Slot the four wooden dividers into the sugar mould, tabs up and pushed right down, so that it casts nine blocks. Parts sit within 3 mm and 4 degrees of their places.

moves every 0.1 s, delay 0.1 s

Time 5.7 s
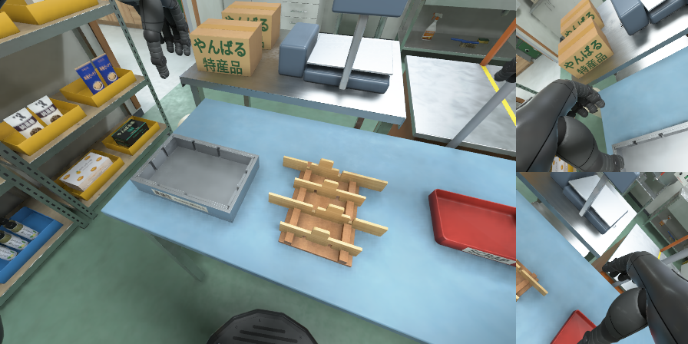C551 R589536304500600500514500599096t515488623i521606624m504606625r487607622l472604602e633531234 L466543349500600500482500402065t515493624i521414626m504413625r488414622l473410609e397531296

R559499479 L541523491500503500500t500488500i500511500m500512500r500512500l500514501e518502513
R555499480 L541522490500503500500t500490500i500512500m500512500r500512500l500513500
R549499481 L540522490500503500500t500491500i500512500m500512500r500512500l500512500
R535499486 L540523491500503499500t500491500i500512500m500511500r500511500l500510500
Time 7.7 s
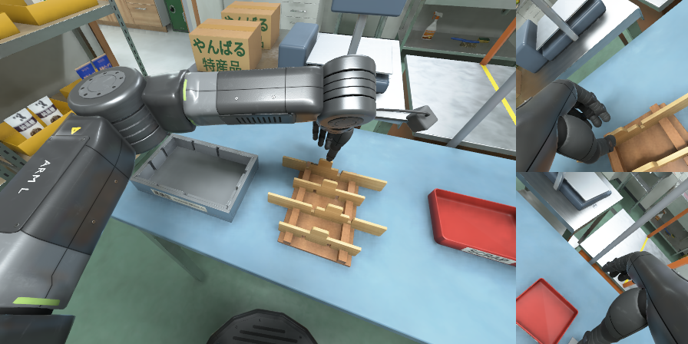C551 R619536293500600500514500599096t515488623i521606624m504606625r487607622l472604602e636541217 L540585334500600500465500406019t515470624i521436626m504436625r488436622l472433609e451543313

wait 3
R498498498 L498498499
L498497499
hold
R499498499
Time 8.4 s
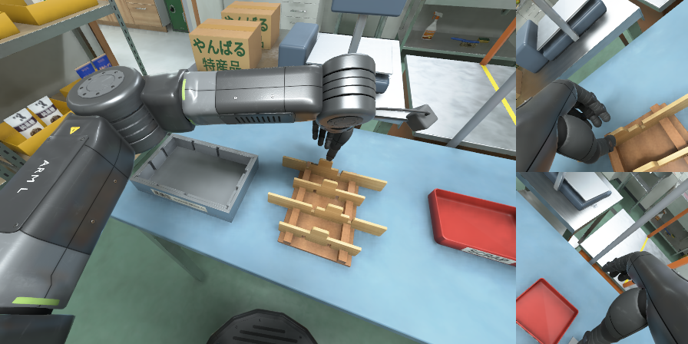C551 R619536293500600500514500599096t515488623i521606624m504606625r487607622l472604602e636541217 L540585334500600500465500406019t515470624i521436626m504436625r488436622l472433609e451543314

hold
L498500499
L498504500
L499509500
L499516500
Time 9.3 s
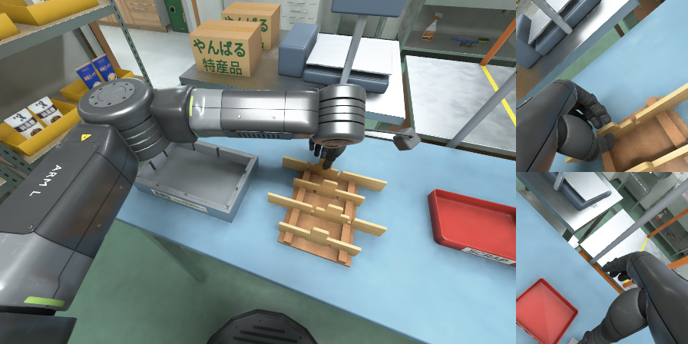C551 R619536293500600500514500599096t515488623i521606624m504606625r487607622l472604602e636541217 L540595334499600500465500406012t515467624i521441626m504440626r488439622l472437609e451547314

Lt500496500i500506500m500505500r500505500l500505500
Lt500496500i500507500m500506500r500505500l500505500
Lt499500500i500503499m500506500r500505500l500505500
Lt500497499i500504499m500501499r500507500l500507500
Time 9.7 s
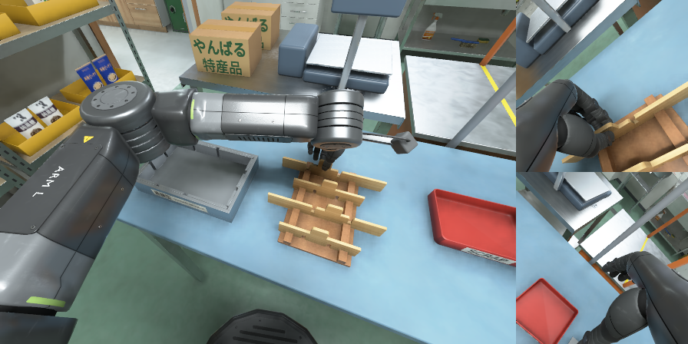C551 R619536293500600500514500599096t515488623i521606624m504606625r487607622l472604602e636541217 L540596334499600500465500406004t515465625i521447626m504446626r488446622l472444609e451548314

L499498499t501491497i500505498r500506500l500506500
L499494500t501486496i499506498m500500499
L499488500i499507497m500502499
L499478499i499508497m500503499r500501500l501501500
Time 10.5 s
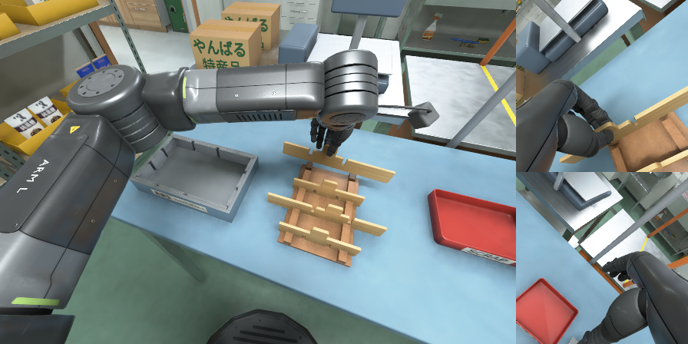C551 R619536293500600500514500599096t515488623i521606624m504606625r487607622l472604602e636541217 L540581334499600500465500406002t515462624i521446626m504445626r488452622l473450609e451541313

L499484499e502491499
L499492499
hold
hold
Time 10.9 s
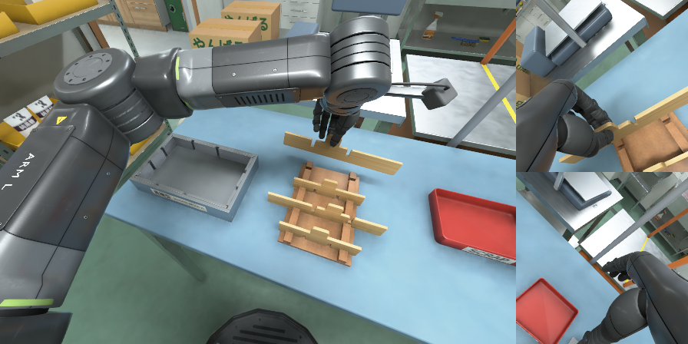C551 R619535293500600500514500599096t515488623i521606624m504606625r487607622l472604602e636541217 L540576334499600500465500406002t515462624i520446626m504445626r488452622l473450609e452538313

hold
hold
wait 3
L494499500
L488499500
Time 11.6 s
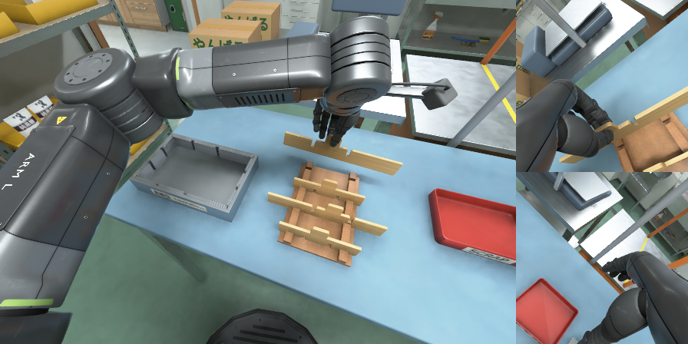C551 R619535293500600500514500599096t515488623i521606624m504606625r487607622l472604602e636541217 L539576334499600500465500406002t515462624i520446626m504445626r488452622l473450609e452538313

L478499501
L468499502
L457499504
L450499504501500500500e453502496
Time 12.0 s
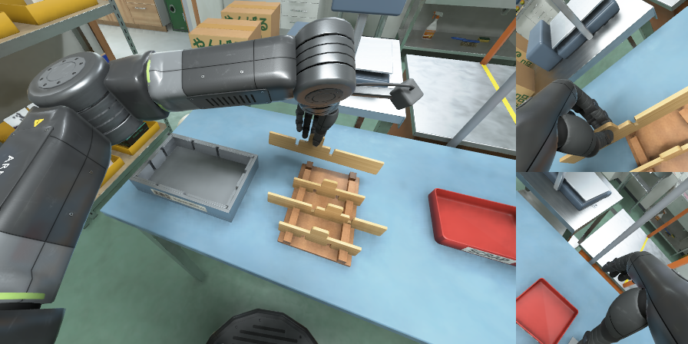C551 R619535293500600500514500599096t515488623i521606624m504606625r487607622l472604602e636541217 L528576335499600501465500406002t515462624i520446626m504445626r488452622l473450609e443539313

L445499505e449501492
L444498505501499500500e448503488
L444499505e450506485
L445499505e451505481
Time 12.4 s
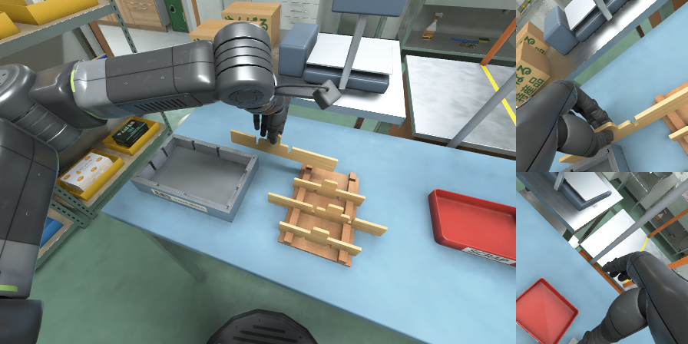C551 R619535293500600500514500599096t515488623i521606624m504606625r487607622l472604602e636541217 L505577338500600503466502406002t515462624i520446626m504445626r488452622l473450609e420541310

L445500505500500501500e451505477
L445498505501500501500e452505473
L444499504e455506470
L446499504501499500500e459506468
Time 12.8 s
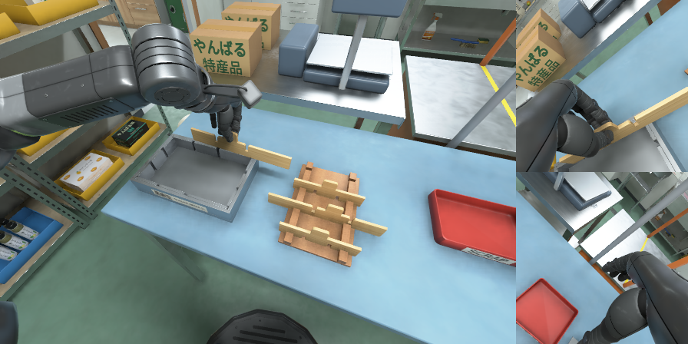C551 R619536293500600500514500599096t515488623i521606624m504606625r487607622l472604602e637541217 L478577341499600504466503406002t515462624i520446626m504445626r488452622l473450609e394544296

L453501504e466506470
L460503504e474505474
L471504503500500501500
L481505501
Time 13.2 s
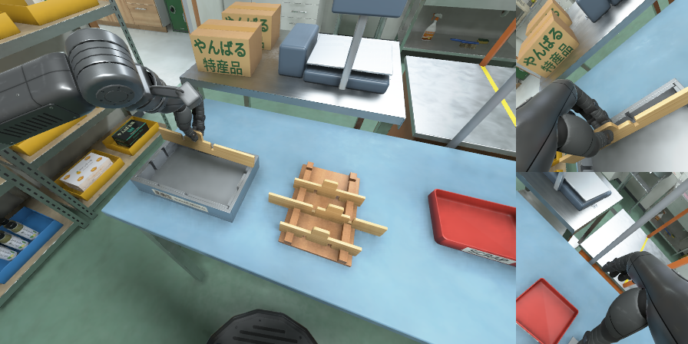C551 R619536293500600500514500599096t515488623i521606624m504606625r487607622l472604602e637541217 L461578343499600504466504406002t515462624i520446626m504445626r488452622l473450609e382546285

L491505500
L497503500
hold
hold
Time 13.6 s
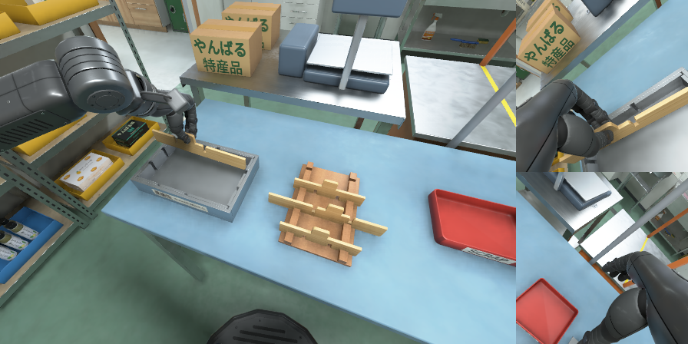C551 R619536293500600500514500599096t515488623i521606624m504606625r487607622l472604602e637541217 L458580343498600504466503406002t515462624i520446626m504445626r488452622l473450609e381547283

hold
L500503499502500499500
L499506499
L499506499501499500500
L499505499
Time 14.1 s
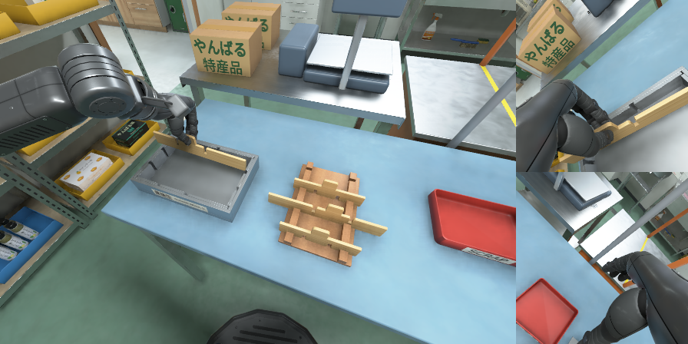C551 R619536293500600500514500599096t515488623i521606624m504606625r487607622l472604602e637541217 L458582343499600506467505406002t515462624i520446626m504445626r488452622l473450609e380548283

L500505499
L500505499
L501504499
L501504499
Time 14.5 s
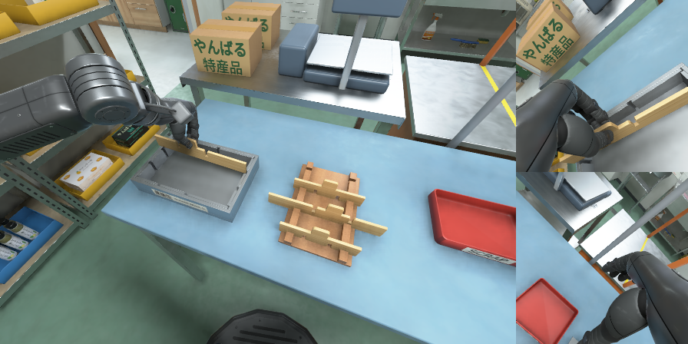C551 R619536293500600500514500599096t515488623i521606624m504606625r487607622l472604602e637541217 L459585343498600506467505406002t515462624i520446626m504445626r488452622l473450609e380549283

hold
hold
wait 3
L501499499t503490497
hold
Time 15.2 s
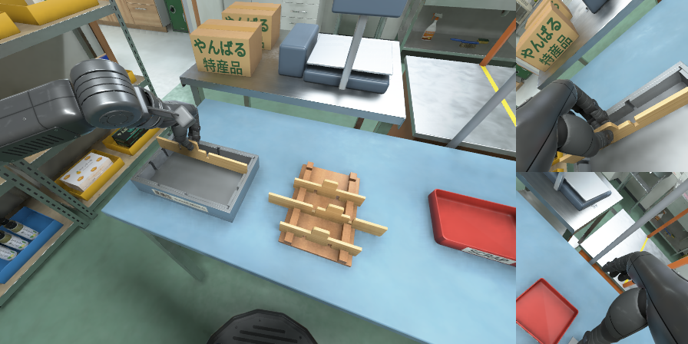C551 R619536293500600500514500599096t515488623i521606624m504606625r487607622l472604602e637541217 L459586343498600506467505406002t515462624i520446626m504445626r488452622l473450609e380549283

hold
hold
L500500498500500499500
L500502498
L499504499499500498500
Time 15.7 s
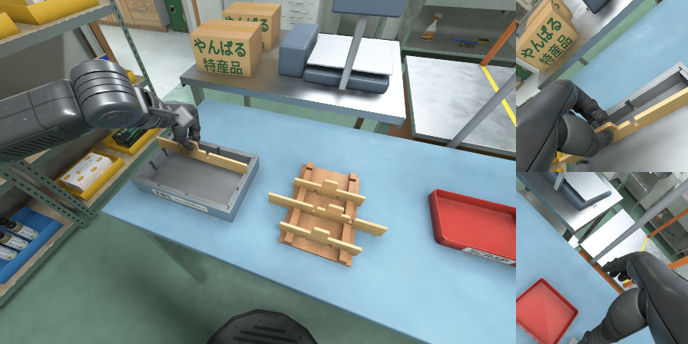C551 R619536293500600500514500599096t515488623i521606624m504606625r487607622l472604602e637541217 L459586343499600506468506406002t515462624i520446626m504445626r488452622l473450609e380550283

L499505499498501497500
L499505499499501497500
L500505499499500498500
L500505499499500498500
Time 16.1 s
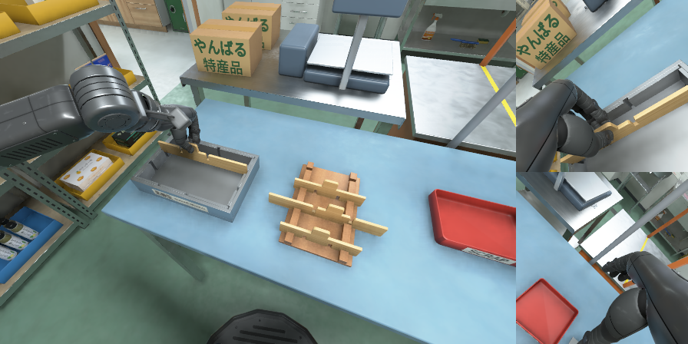C551 R619536293500600500514500599096t515488623i521606624m504606625r487607622l472604602e637541217 L458588343502600505467505406002t515462624i520446626m504445626r488452622l473450609e379550281

L500505499
L500505499500500499500
L501505499
L501506498
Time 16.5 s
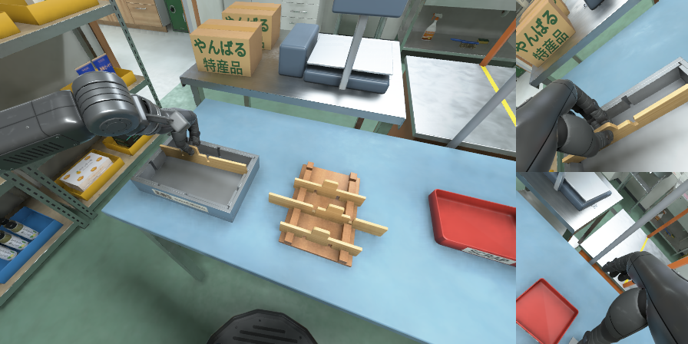C551 R619535293500600500514500599096t515488623i521606624m504606625r487607622l472604602e637541217 L458591343504600504468505406002t514462624i520446626m504445626r488452622l473450609e379552280

L501506498
L501506498
L501505499
L501505499
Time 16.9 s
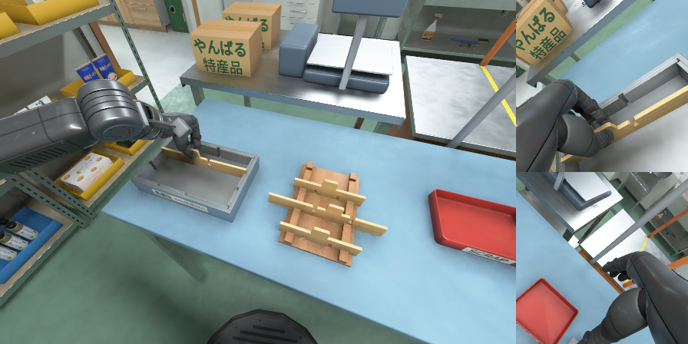C551 R619536293500600500514500599096t515488623i521606624m504606625r487607622l472604602e637541217 L458593343504600504467505406002t515462624i520446626m504445626r488452622l473450609e378552280

L501505499
L500504499
L500502499
hold
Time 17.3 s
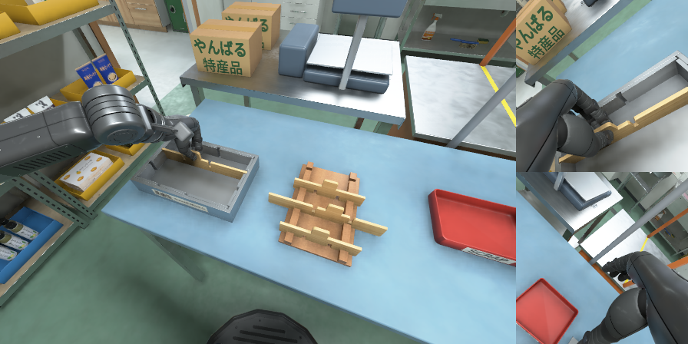C551 R619536293500600500514500599096t515488623i521606624m504606625r487607622l472604602e637541217 L458595343504600504467505406002t515463624i520446626m504445625r488452622l473450609e378553280

hold
L500499500
hold
hold
hold
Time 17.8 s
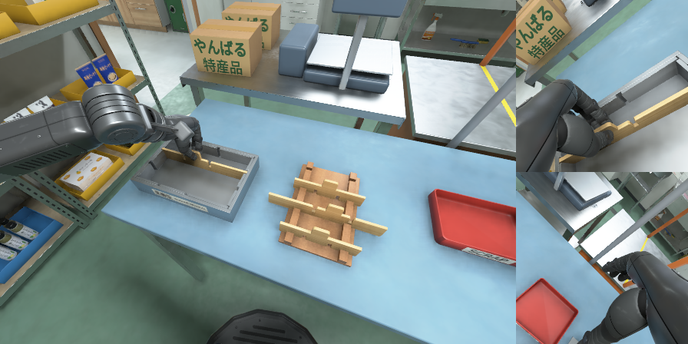C551 R619536293500600500514500599096t515488623i521606624m504606625r487607622l472604602e637541217 L458595343504600504467505406002t515463624i520446626m504445625r488452622l473450609e378553280

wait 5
Lt502494498i500505498m500502499
L499501499t500499500i500501500m500501500
Lt500501500i500499500m500499500r500499500l500499500
L499501498t500501500i500498500m500498500r500498500l500498500
Lt500502500i500498500m500497500r500497500l500497500
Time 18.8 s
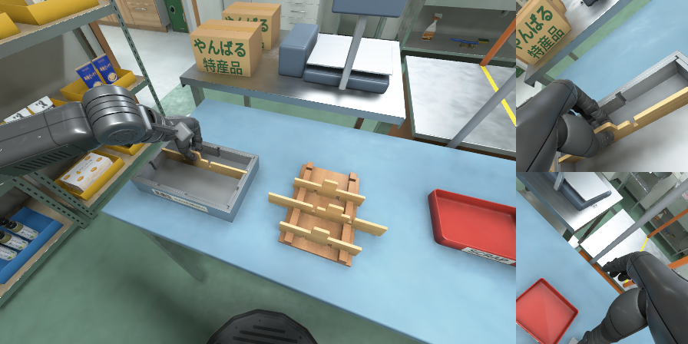C551 R619536293500600500514500599096t515488623i521606624m504606625r487607622l472604602e637541217 L458595343504600504467505406005t515464625i521445626m504444626r488452622l473450609e378553280

Lt500502500i500497500m500497500r500496500l500496500
Lt500507500i500488500m500493500r500490500l499490500
Lt500505500i500489500r500485501l500487500
Li500495499r500489500
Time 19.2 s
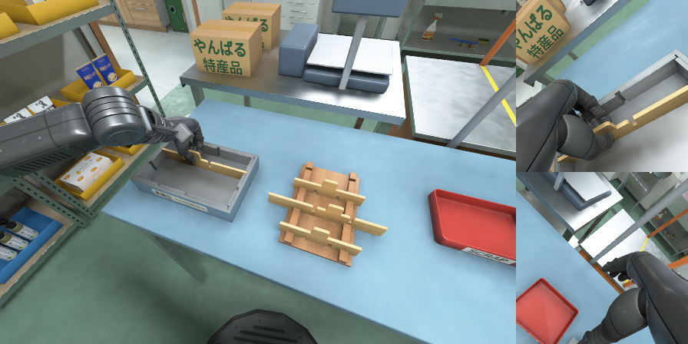C551 R619536293500600500514500599096t515488623i521606624m504606625r487607622l472604602e637541217 L458595343504600504467505406015t514468625i521438627m504439626r488445622l472442609e378553280

Ll500494500
hold
Ll500499500
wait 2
L500496500
L500489500
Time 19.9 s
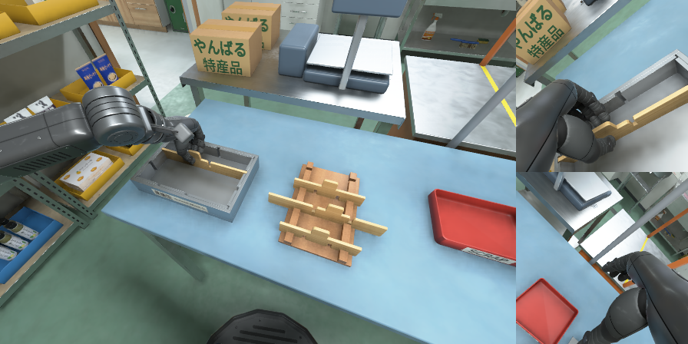C551 R619536293500600500514500599096t515488623i521606624m504606625r487607622l472604602e637541217 L458595343504600504467505406019t515471625i521436626m504436626r487436622l473434609e378553280

L500480499
L501473498
L506474496
L516483491
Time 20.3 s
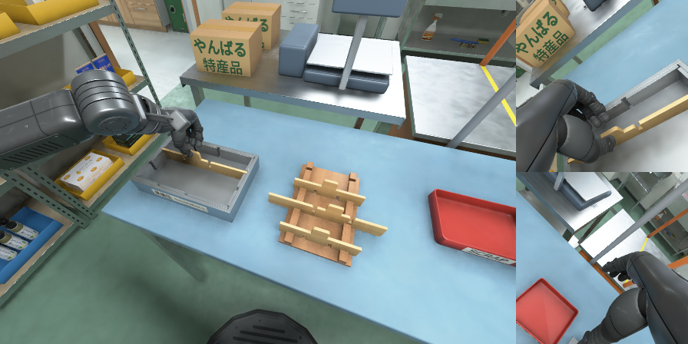C551 R619536293500600500514500599096t515488623i521606624m504606625r487607622l472604602e637541217 L459588343504600504467505406019t515471625i521436626m504436626r487436622l473434609e379551281

L529491485
L542496479499501501500e525494528
L550499475e534493534
L555499472e542494537
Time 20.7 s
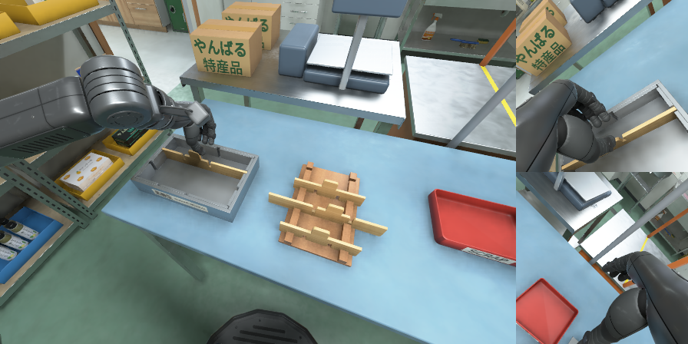C551 R619536293500600500514500599096t515488623i521606624m504606625r487607622l472604602e637541217 L474583335503600503467504406019t514471625i521436626m504436626r487436622l473434609e390548293

L556499471499500501500e550494537
L556499471499501501500e556492534
L557499470499501501500e561492531
L556499470e565494526
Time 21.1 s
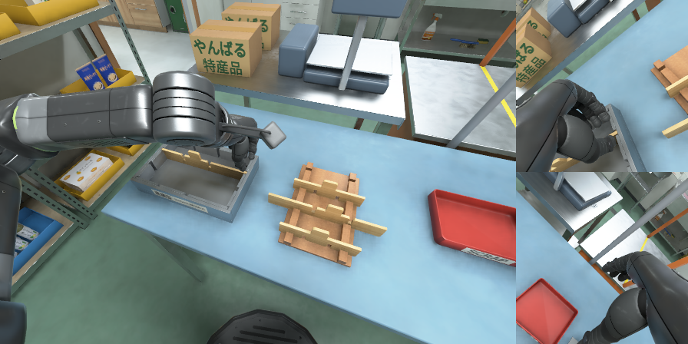C551 R619536293500600500514500599096t515488623i521606624m504606625r487607622l472604602e637541217 L495583325502600502466503406019t514471625i521436626m504436626r488436622l473434609e407546305

L556499471499501501500e567493519
L555500471e567494512
L552501472e563496506
L547503475499501500500e559497500
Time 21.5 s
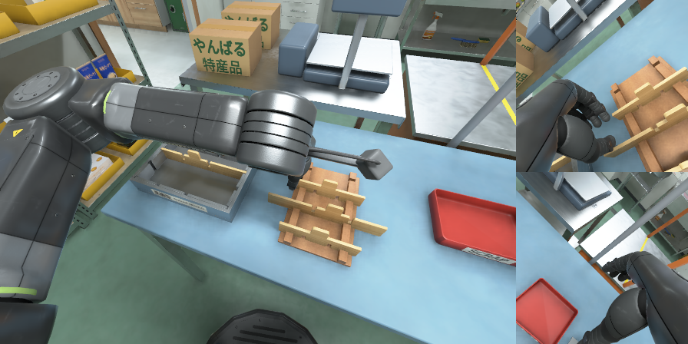C551 R619536293500600500514500599096t515488623i521606624m504606625r487607622l472604602e636541217 L523583310501600501465501406019t514471625i521436626m504436626r488436622l473434609e443542314

L536503481
L523502487
L512501492
hold
